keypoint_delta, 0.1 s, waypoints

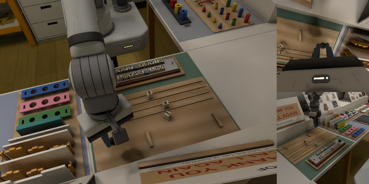R -95 482 266, 0 100 0, -83 0 -55, 19. Camera 1349, -5 75 66, 100 6 0

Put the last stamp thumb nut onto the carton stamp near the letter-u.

R521498537481499497524499508
